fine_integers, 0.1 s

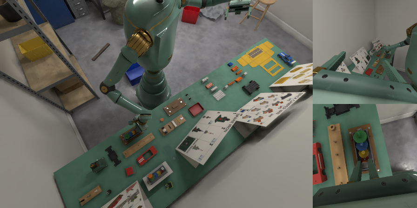R 182 -572 49, -18 -41 -89, -90 43 -2, 19. L 437 250 519, 17 -98 -7, -93 -14 -34, 110. Base. Camera 398 -698 1092, -17 34 -93, 87 49 2
18213,-57164,4923,14574,-23162,3650,1893,43719,24966,51889,12198,-14577,15402,11000,0,0,0

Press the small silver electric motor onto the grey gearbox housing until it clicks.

18102,-57184,5179,14607,-23226,3583,899,43756,24824,51958,12205,-14588,15395,11000,3,15,-1
